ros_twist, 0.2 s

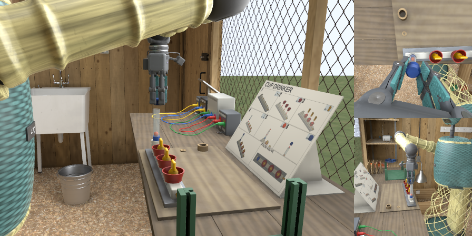R 510 383 213, 0 0 -100, -31 -95 0, 30. Base. Camera 368 -652 374, 19 96 -21, 98 -19 1

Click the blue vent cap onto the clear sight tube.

twist: {linear: {x: -0.014, y: 0.004, z: -0.031}, angular: {x: 0.00, y: 0.00, z: 0.00}}
gripper: {position: 0.000}
cmd_vel: {linear: {x: 0.000, y: 0.000}, angular: {z: 0.00}}
